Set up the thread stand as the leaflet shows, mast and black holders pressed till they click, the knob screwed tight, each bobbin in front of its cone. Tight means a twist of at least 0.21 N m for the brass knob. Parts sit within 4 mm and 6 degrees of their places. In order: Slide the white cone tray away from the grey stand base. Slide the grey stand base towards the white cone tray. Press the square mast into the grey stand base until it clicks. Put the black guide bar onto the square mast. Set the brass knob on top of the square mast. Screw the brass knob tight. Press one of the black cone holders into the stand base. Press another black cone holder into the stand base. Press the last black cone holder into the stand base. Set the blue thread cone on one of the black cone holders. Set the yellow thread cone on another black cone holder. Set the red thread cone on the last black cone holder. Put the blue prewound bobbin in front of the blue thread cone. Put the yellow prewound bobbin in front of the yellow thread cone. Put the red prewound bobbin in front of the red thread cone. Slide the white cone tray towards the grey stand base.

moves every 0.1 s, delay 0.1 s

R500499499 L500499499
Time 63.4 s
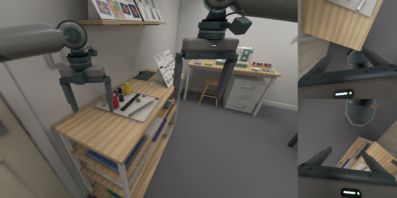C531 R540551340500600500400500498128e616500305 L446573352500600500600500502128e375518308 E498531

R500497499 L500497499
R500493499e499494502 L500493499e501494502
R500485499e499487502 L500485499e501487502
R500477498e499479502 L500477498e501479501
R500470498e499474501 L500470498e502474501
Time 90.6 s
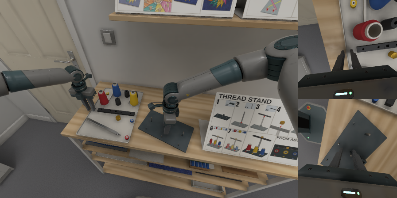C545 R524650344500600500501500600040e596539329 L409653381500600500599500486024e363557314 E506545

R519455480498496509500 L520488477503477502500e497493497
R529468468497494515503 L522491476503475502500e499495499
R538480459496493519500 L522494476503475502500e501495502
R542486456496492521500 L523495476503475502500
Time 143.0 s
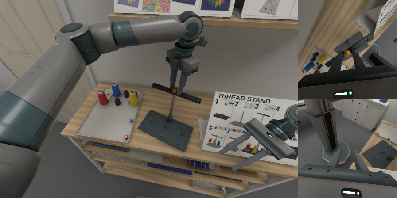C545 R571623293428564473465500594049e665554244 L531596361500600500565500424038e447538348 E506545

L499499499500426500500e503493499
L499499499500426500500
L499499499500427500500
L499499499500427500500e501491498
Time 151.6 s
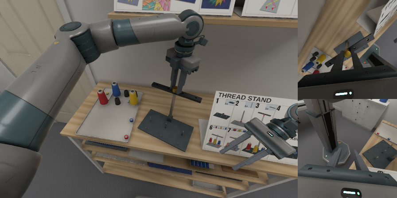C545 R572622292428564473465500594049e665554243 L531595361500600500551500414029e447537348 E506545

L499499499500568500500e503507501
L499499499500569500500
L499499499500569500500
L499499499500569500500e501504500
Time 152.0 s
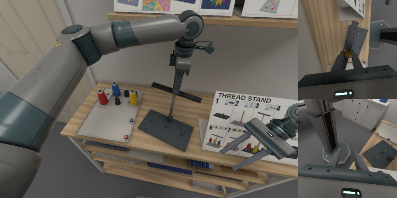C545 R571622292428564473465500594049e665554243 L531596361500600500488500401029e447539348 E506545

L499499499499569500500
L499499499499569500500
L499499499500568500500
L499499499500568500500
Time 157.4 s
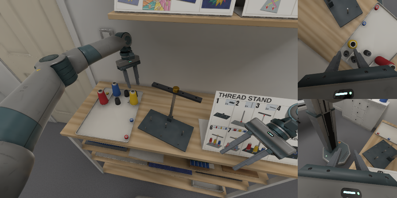C545 R572622292428564473465500594049e666554243 L476627408513598484422500437052e421561347 E506545

L499525508500492500500
L499517502
L500511500
L500507499
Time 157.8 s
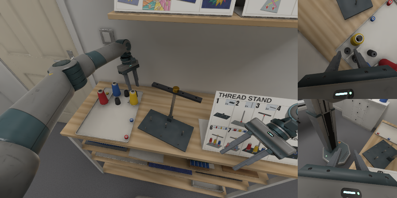C545 R572622292428564473465500594049e666554243 L475637413515598484430500429052e426566347 E506545

L500505499
hold
hold
hold
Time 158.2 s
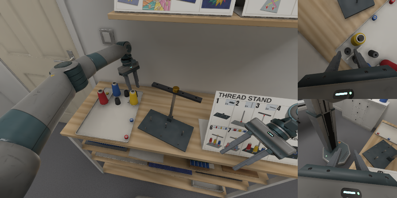C545 R572622292428564473465500594049e666554243 L476639413515598485430500429052e427567347 E506545

hold
L498508499501500500500
L498518499
L498525499
L499526499
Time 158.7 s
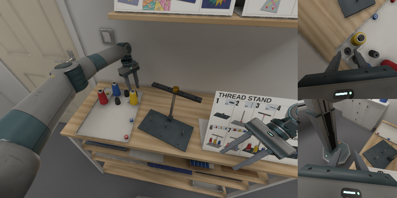C545 R572622292428564473465500594049e666554243 L475641413515598485430500429052e426569347 E506545

L499521499
L499516499
L499508499
hold
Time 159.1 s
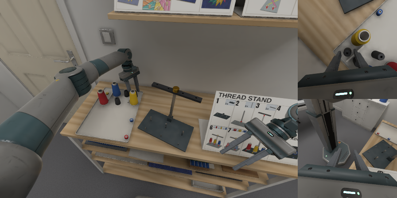C545 R572622292428564473465500594049e666554243 L475648413515598485430500429052e428573347 E506545

hold
L499499498500500500460
L499499498500500500460
L499499498500500500463
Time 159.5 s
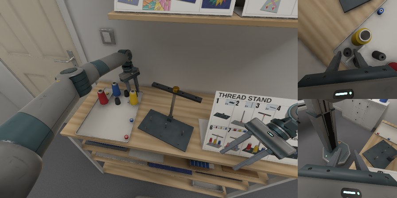C545 R572622292428564473465500594049e666554243 L475650414515598486430500429037e429573347 E506545

hold
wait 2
L499485499500496500500e500490502
L499469499500492500500e492481502
L499449500500488500500
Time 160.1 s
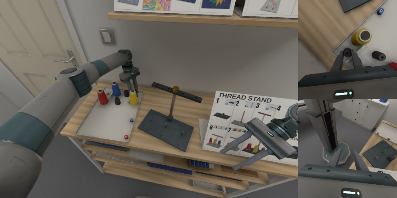C545 R572622292428564473465500594049e666554243 L475650413515598485430500428031e428573347 E506545

L499437498500485500500
L501433492500482500500
L502435485500479500500
L504447473500477500500
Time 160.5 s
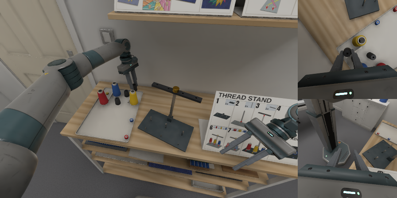C545 R572622292428564473465500593049e666554243 L476632413517598489442500418031e421564347 E506545

L506460463499476499500e461484491
L508478450499475499500
L510490441499475499500
L512500435499475499500
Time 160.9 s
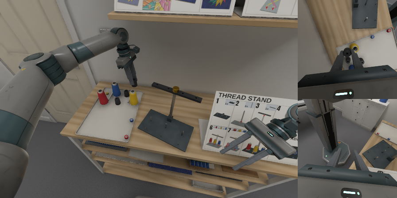C545 R572622292428564473465500594049e666554243 L478618404519598494466501406031e408558344 E506545

L515504434498476499500
L519506436498476499500
L524507440498476499500e492504496
L530507444499475500500
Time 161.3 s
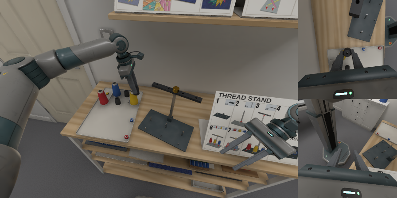C545 R572622292428564473465500594049e666554243 L482618386520598499489501401031e396560340 E506545

L535507448499475500500
L541507451499475499500
L545507454499475499500
L548507458500475499500
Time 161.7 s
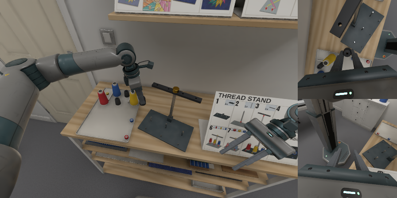C545 R572622293428564473465500593049e666554243 L493621367519598505521501402031e398561341 E506545

L551506461500475500500
L554506464500475500500
L557506465499475499500e562504515
L558506466500475499500e568505512
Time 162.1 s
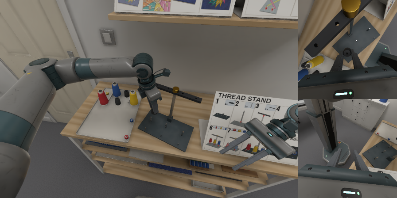C545 R572622293428564473465500593049e666554243 L509623354517598510547501412031e413563345 E506545

L559506467500475499500
L560505468500475499500
L559506468500476499500
L554505470500478499500
